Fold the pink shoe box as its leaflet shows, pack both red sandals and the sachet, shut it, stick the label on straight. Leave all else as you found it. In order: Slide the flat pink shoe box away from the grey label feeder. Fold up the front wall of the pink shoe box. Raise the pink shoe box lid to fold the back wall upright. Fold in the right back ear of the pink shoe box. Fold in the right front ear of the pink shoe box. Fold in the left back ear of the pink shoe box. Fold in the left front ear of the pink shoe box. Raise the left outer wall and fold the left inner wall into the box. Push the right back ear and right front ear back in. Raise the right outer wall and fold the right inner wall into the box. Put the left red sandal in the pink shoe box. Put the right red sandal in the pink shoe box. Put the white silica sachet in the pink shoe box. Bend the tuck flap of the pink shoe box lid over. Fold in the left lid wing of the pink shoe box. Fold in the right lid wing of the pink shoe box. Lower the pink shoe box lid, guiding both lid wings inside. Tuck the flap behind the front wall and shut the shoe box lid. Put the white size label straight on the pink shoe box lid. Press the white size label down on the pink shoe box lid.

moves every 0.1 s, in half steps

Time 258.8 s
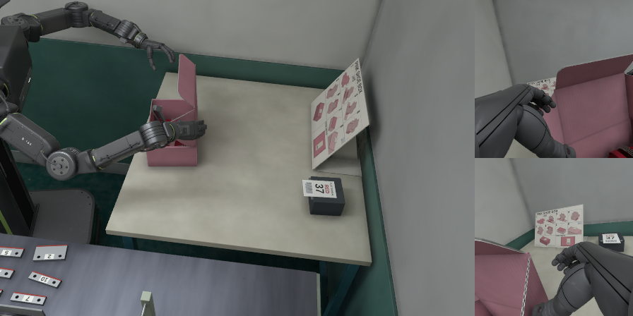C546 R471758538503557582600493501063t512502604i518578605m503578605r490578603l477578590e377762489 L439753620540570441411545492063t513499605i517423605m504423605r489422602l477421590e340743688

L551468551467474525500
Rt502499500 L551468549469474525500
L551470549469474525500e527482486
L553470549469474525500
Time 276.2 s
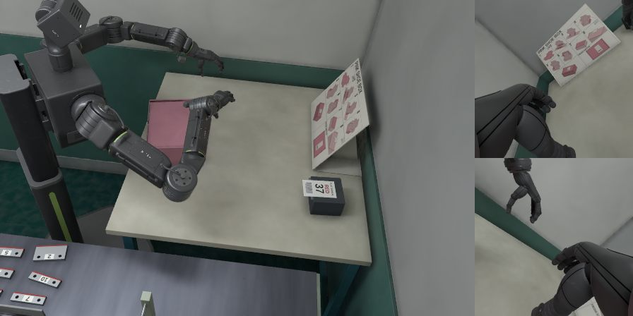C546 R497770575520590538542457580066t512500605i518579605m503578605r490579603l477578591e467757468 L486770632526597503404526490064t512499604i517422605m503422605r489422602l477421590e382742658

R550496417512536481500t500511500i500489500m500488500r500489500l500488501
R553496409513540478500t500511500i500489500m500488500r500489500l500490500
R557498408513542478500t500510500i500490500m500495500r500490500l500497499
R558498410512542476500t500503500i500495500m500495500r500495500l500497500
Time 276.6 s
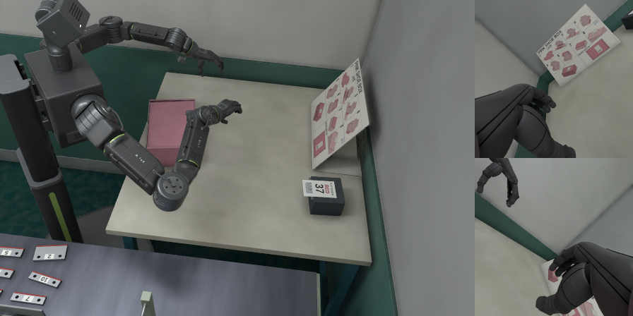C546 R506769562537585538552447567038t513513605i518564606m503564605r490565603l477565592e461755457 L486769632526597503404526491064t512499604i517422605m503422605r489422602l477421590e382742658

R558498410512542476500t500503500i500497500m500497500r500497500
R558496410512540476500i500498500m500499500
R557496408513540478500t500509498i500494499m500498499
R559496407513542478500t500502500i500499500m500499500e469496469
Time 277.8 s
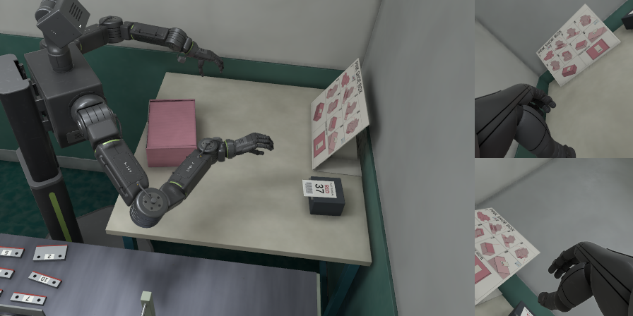C546 R537768519582557512555418515030t513517605i518561605m503561605r490562603l477563592e447760446 L486769632526597503404526491064t512499604i517422605m503422605r489422602l477421590e382742658

R563530423512536481500e492564535
R560544437509530484500e497564542
R552562457507522489500e499564548
R549578471503516492500e501562553
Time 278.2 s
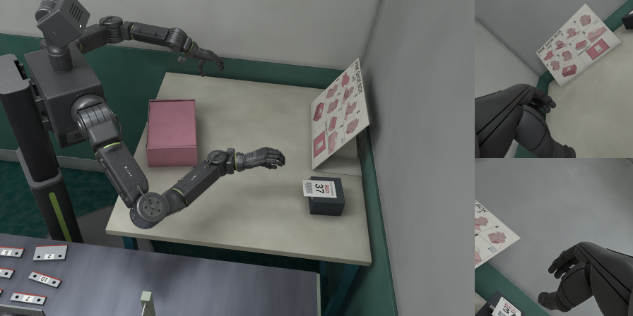C546 R547773507588548500548412501030t513517605i518561605m503561605r490562603l477563592e446770451 L486770632526597503404526491064t512499604i517422605m503422605r489422602l477421590e382742658

R547596484
R553610493
R565610497
R575598500
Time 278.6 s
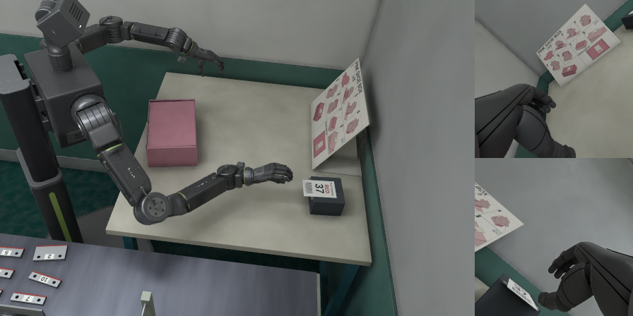C546 R556789505588546497546411499030t513517605i518561605m503561605r490562603l477563592e447779461 L486769632526597503404526491064t512499604i517422605m503422605r489422602l477421590e382742658

R560566501
hold
hold
R500500500
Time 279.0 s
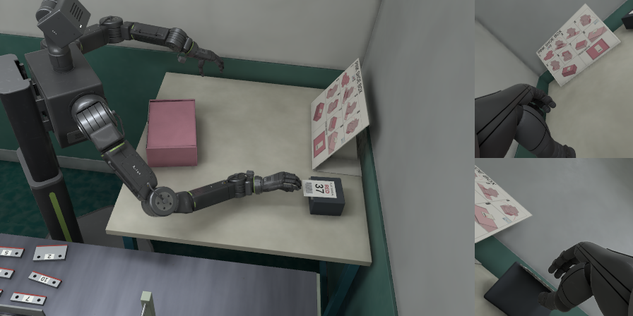C546 R564798505588547497547412499030t513517605i518561605m503561605r490562603l477563592e451782469 L486770632526597503404526491064t512499604i517422605m503422605r489422602l477421590e382742658

hold
hold
R517500500
R536502499
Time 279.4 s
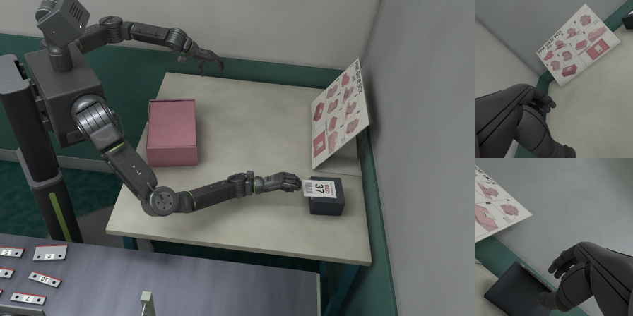C546 R565798505588547497547412499030t513517605i518561605m503561605r490562603l477563592e451782470 L486770632526597503404526491064t512499604i517422605m503422605r489422602l477421590e382742658

R551504498
R553504499
R539502500
hold
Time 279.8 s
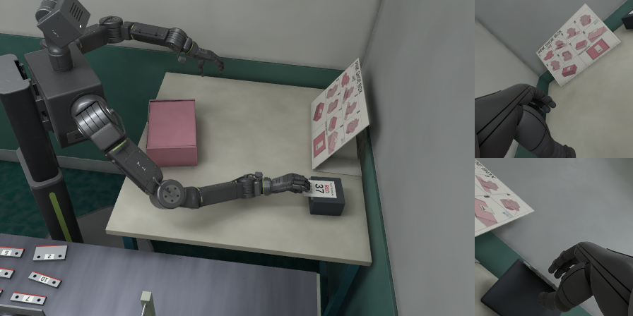C546 R573799505588547497547412499030t513517605i518561605m503561605r490562603l477563592e457780477 L486770632526597503404526491064t512499604i517422605m503422605r489422602l477421590e382742658

hold
hold
hold
hold
Rt500506500i500495500m500495500r500494500l500496500
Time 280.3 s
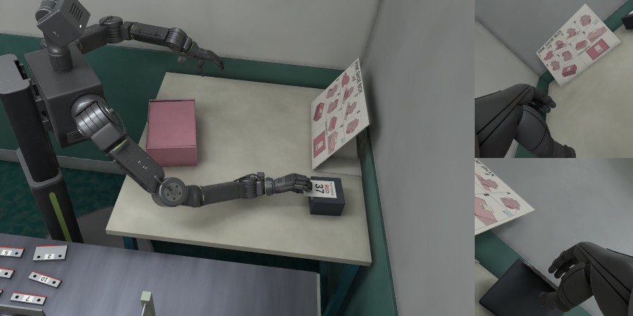C546 R574799505588547497547412499030t513518605i517561605m503561605r490562603l477563592e457779478 L486770632526597503404526491064t512499604i517422605m503422605r489422602l477421590e382742658

hold
Rt500506500i500495500m500495500r500494499l500496500
Rt500505500i500495500m500495500r500494499l500495500
Rt500505500i500495500m500495500r500494500l500495500
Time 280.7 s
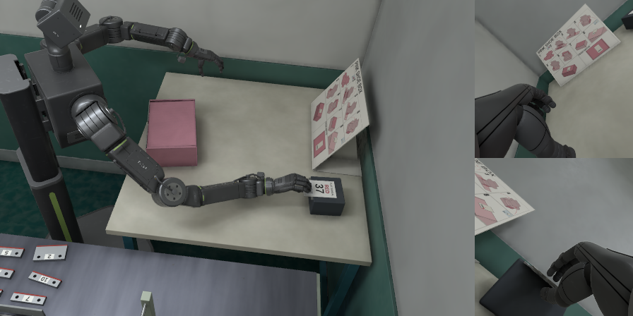C546 R574799505588547497547412499016t513525605i517554605m503554605r490553602l477556592e457779478 L486770632526597503404526491064t512499604i517422605m503422605r489422602l477421590e382742658

Rt500505500i500494500m500495500l500495500
Rt500505500i500494500m500495500r500495500l500495500
Rt500505500i500494500m500495500r500495500l500494500
Rt500506500i500495500m500495500r500495500l500494500
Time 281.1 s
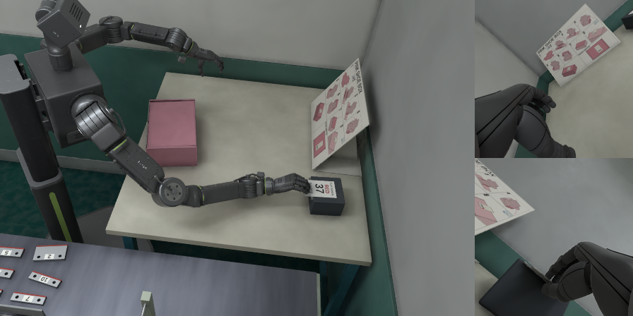C546 R574799505588547497547412499004t513531605i518548606m503548606r490547602l477550592e457779478 L486769632526597503404526491064t512499604i517422605m503422605r489422602l477421590e382742658

Rt500506500i500499500m500499500r500495500l500494500
R496492500t500502499i500496499m500498499r500494500l500493500
R491476499t501506497i500494498m500497498r500498499
R483452500t501508496i500493497r500497499
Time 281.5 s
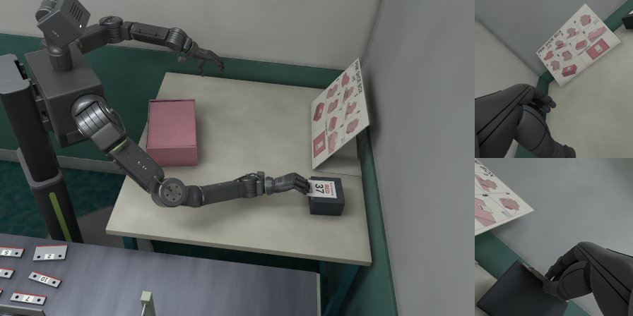C546 R574797505588547497547412499000t513534604i518546606m503546605r489545603l476542592e457779477 L486770632526597503404526490064t512499604i517422605m503422605r489422602l477421590e382742658

R470420501t500510497i499493498m500497499r500497498e484490451
R456396504t500508497e481482439
R447386512500496500500i499494498m500498499e485472433
R440396527500492500500t501506498m500497499
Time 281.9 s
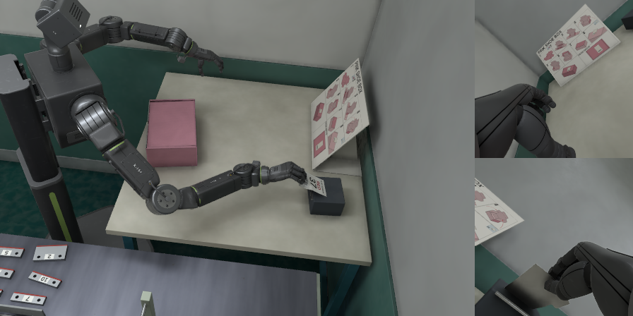C546 R567782506588547498547412499000t513536604i517544606m503546605r489542601l477542592e454777468 L485769632526597503404526491064t512499604i517422605m503422605r489422602l477421590e382742658

R433418549500488500500
R424442569500482500500i500495498
R414464590500478500500e485496478
R408478601500474500500e486502486
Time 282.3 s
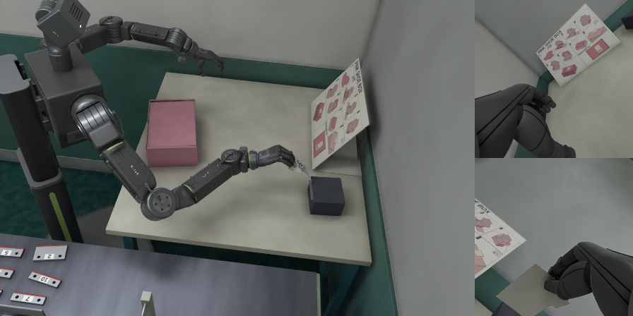C546 R556773516588547506547412503000t513536604i518544605m503545605r489542601l477542592e452774461 L486770632526597503404526491064t512499604i517422605m503422605r489422602l477421590e382742658

R406486608500472500500e490508495
R407490610499470498500e491514504
R408492612501470497500e493516511
R408494612502470499500
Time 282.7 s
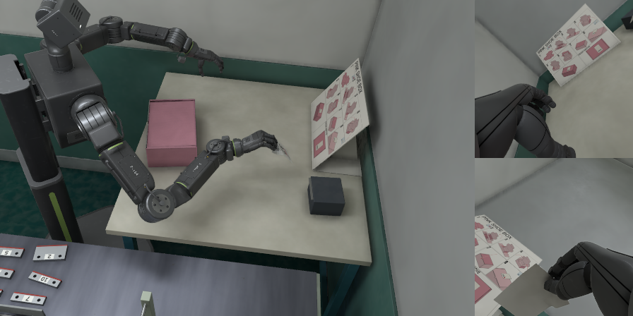C546 R542772534586547519546412510000t513536604i518544605m503545605r489542601l477542592e450776460 L486770632526597503404526491064t512499604i517422605m503422605r489422602l477421590e382742658

R406494613502470499500
R408492612500472500500
R408492612500472500500e503524535
R408492612500470500500e504524539
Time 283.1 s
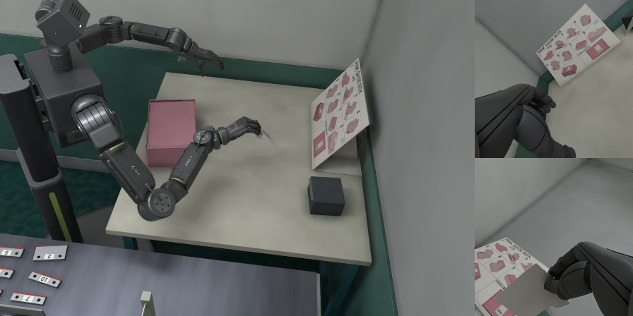C546 R527771552582547531544412517000t513536604i518544605m503545605r489542601l477542592e449780464 L486770632526597503404526491064t512499604i517422605m503422605r489422602l477421590e382742658

R408490612502470499500e505524543
R422492594502474499500e504520539
R448494560
R473496530
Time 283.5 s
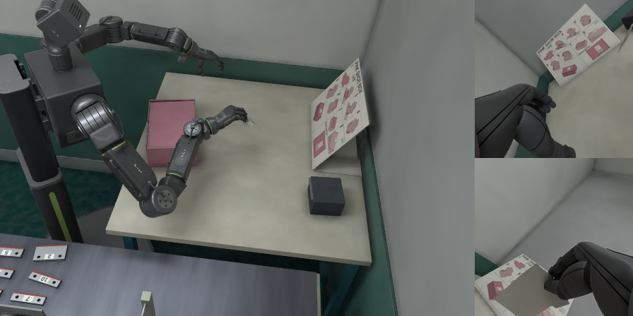C546 R516770566578547542542412522000t513536604i518544605m503545605r489542601l477542592e450783470 L486770632526597503404526490064t512499604i517422605m503422605r489422602l477421590e382742658

hold
hold
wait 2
R499488498e503490501 L497488499e502490499
R499472498e503472501 L497472499e502474499
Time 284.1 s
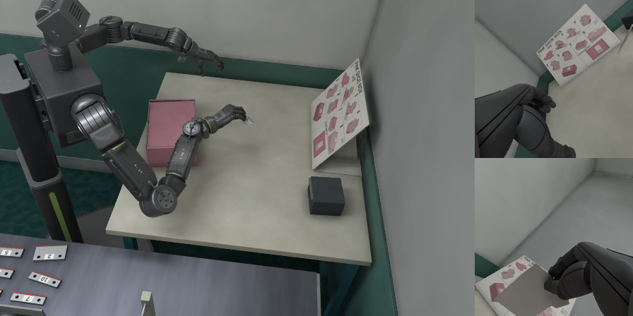C546 R515770566577547542542412522000t513536604i518544605m503545605r489542601l477542592e450783471 L486769632526597503404526490064t512499604i517422605m503422605r489422602l477421590e382741658

R497452499e503456501 L497452499e502456499
R497440499e503446503 L497440499e502446499
R497440499e501444504 L497440499e502444499
R498450501e499450503 L498450501e502452499
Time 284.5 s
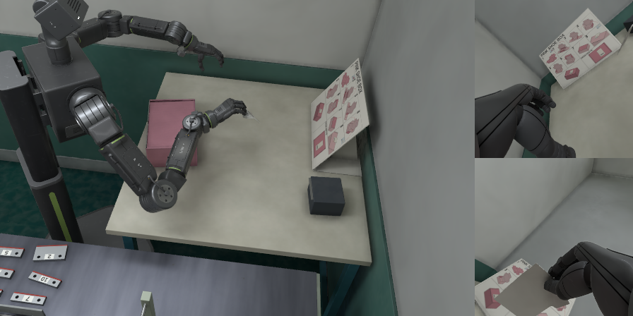C546 R515762566577547542541412522000t513536604i518544605m503545605r489542601l477542592e450775471 L486761632526597503404526490064t512499604i517422605m503422605r489422602l477421590e382734658

Le502466499
R498486501
hold
hold
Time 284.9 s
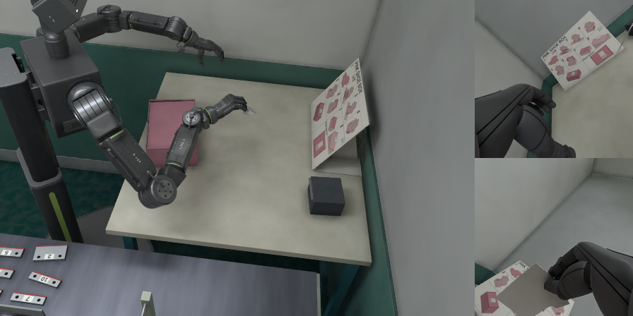C546 R515759566577547542542412522000t513536604i518544605m503545605r489542601l477542592e450771471 L486758632526597503404526490064t512499604i517422605m503422605r489422602l477421590e382730658

hold
hold
B497502497
L497498499 B489506489
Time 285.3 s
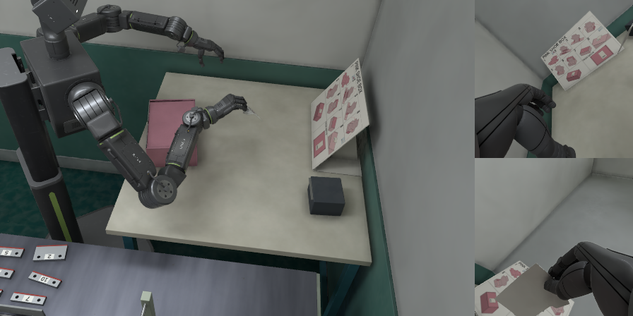C546 R515759566578547542542412522000t513536604i518544605m503545605r489542601l477542592e450771471 L486758632526597503404526491064t512499604i517422605m503422605r489422602l477421590e382730658

B477512477
R490494497499500498500 B465518466
B456524457
B449528450
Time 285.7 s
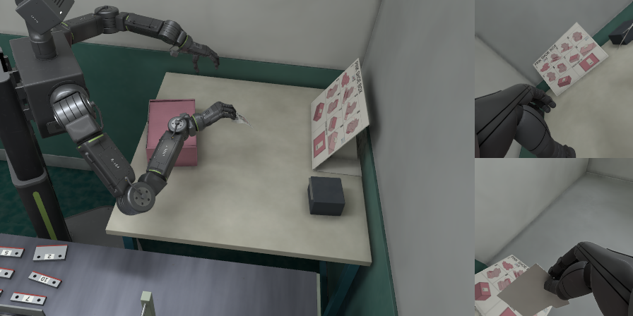C546 R503758551581547535543412518000t513536604i518544605m503545605r489542601l477542592e429771462 L479758619526597500403526499064t512499604i517422605m503422605r489422602l477421590e378730655

B444531444
B441533441
B441533441
B444532444
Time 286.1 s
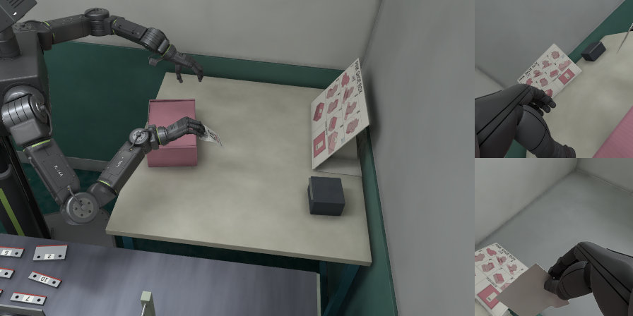C546 R477758527586547522545412511000t513536604i518544605m503545605r489542601l477542592e389771451 L464758598526597496405526515064t512499604i517422605m503422605r489422602l477421590e371730650

B448529449
B455525456
B464519464
B475513475
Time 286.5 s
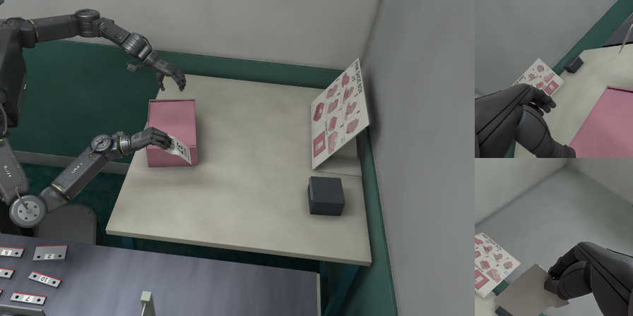C546 R452758512588547510546412505000t513536604i518544605m503545605r489542601l477542592e357771448 L449757584525596493407526527064t512499604i517422605m503422605r489422602l477421590e364730646

B487507487
hold
hold
hold
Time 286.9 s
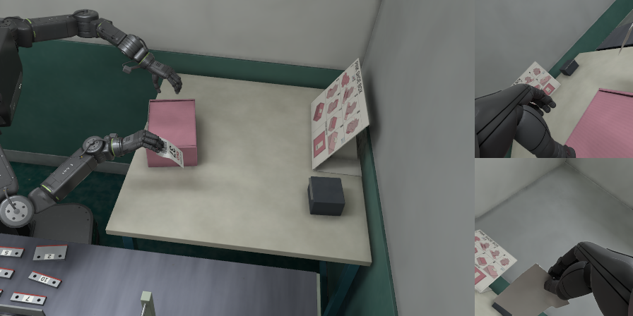C546 R449759510588547508547412504000t513536604i518544605m503545605r489542601l477542592e351771448 L448758582525597492408526529064t512499604i517422605m503422605r489422602l477421590e363730646

hold
hold
hold
hold
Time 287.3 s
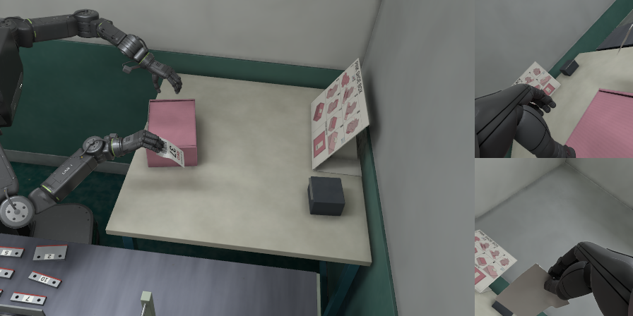C546 R448758510588547508547412504000t513536604i518544605m503545605r489542601l477542592e351771448 L447758582525597492408526529064t512499604i517422605m503422605r489422602l477421590e362730646

hold
R495500543 L501508521504514505500
R488502586500502500500 L501516542509528512500
R485502623e537548599 L502524563512540515500
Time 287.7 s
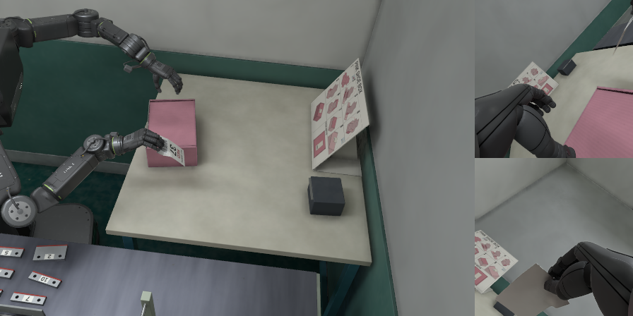C546 R448759514588547508547412504000t513536604i518544605m503545605r489542601l477542592e352774451 L447759584522597493409523534064t512499604i517422605m503422605r489422602l477421590e362729647

R484502639e539546614 L505526571513544517500
R483502641500502500500e537540621 L506528573513546517500
R483502641500502500500e532534625 L505526569513548518500
R480504640500502500500e526526627 L504526567515548518500
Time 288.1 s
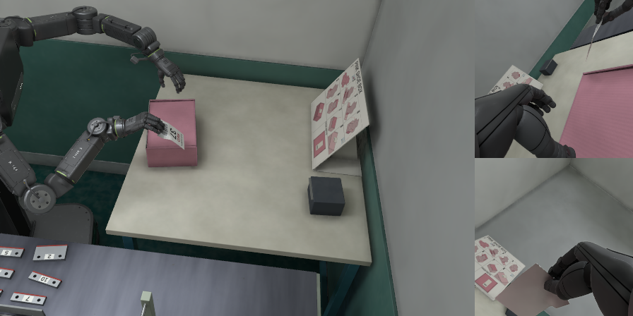C546 R446760536588547506547412503000t513536604i518544605m503545605r489542601l477542592e358781469 L448764595511599496418512557064t512499604i517422605m503422605r489422602l477421590e361728649

R482502639500502500500e525518628 L504526567515548518500
R482504639500502500500t502507497e520510627 L504528567515548518500
R483506637500502500500e516504627 L503528565515546518500
R485512623500502500500e510498612 L502526557513542517500
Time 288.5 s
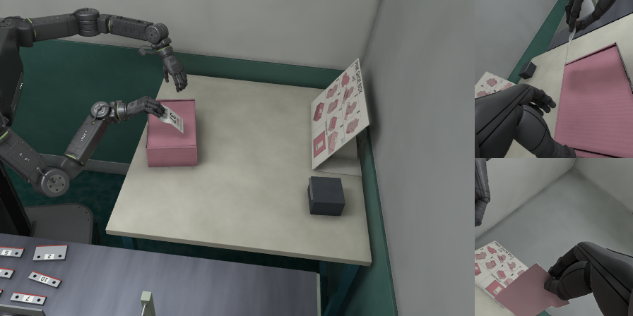C546 R444760558588547505547412503000t513536604i518544605m503545605r489542601l477542592e361783489 L449768606501600502435499576064t512499604i517422605m503422605r489422602l477421590e364728645

R488524605e505496592 L502520546511536513500
R495542570e499498560 L501512532507524508500
R500560539e492502531 L500506517506514504500
R495568515e486506509 L498500505
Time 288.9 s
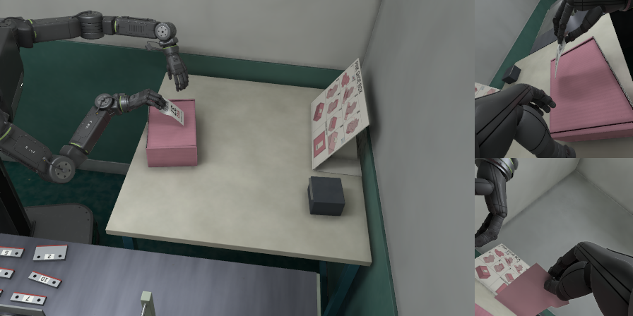C546 R443766572588547504547412502000t513536604i518544605m503545605r489542601l477542592e361783501 L449771613496600507448492585064t512499604i517422605m503422605r489422602l477421590e368727640

R485568501e482510498
R480562497e481512494
R477554496e483512494
R478546498e485510495
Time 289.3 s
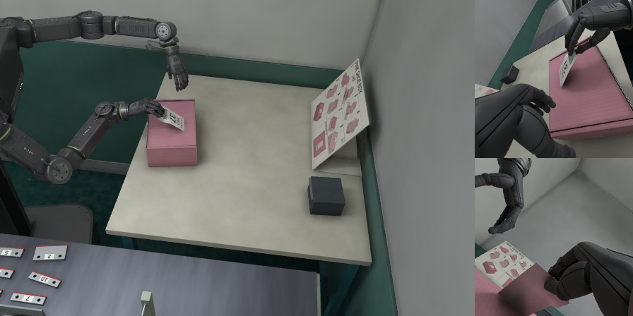C546 R441776572588547504547412502000t513536604i518544605m503545605r489542601l477542592e358785501 L449771613495600508449491586064t512499604i517422605m503422605r489422602l477421590e368727639

R480538497
R486526497
hold
hold
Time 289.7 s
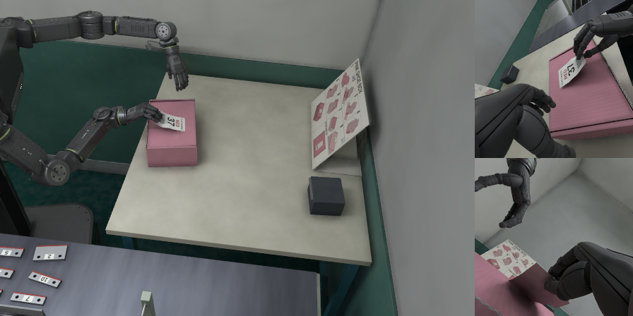C546 R438781572588547505547412502000t513536604i518544605m503545605r489542601l477542592e356786500 L449771613495600508449491586064t512499604i517422605m503422605r489422602l477421590e368727639

hold
hold
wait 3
R499498496 L499498496
hold
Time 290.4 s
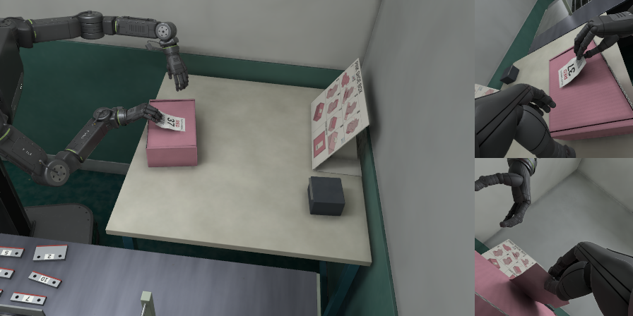C546 R438782572588547504547412502000t513536604i518544605m503545605r489542601l477542592e356786500 L449771613495600508449491586064t512499604i517422605m503422605r489422602l477421590e368727639

hold
R499498496
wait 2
R501500497
R503500497
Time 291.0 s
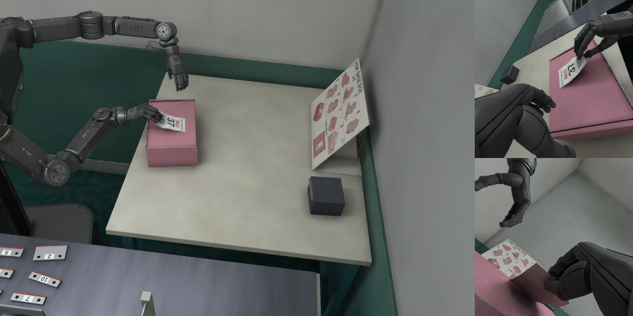C546 R438782571588547504547412502000t513536604i518544605m503545605r489542601l477542592e356786500 L449771613495600508449491586064t512499604i517422605m503422605r489422602l477421590e368727639

R505502496500502500500 L496498495
R504502494 L496500491
R502504495t501506498m501497498 L500504477
R500504496 L503510458
